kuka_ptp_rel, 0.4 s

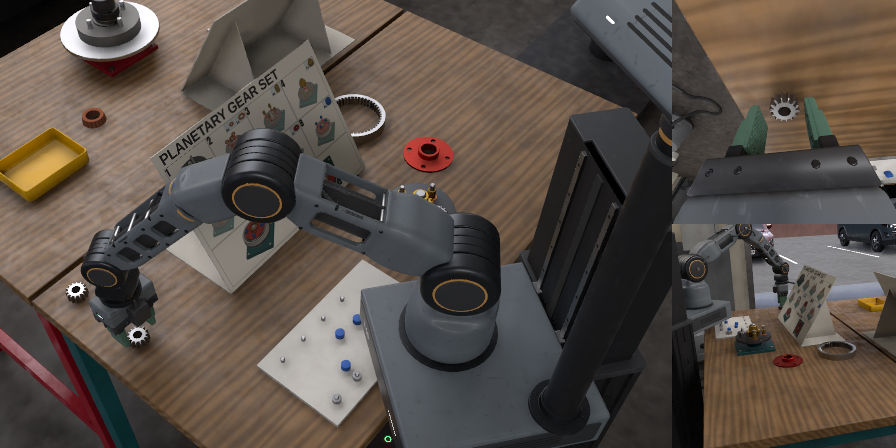R joints 19 55 81 0 44 33, 567 -172 42, -1 0 -100, -78 -63 1, 48. Torso joints 586. Base. Camera 379 639 1189, -14 -64 -76, -98 20 0

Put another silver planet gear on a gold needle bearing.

PTP_REL {A1 0.01, A2 2.73, A3 -0.93, A4 -0.02, A5 -1.80, A6 0.01}
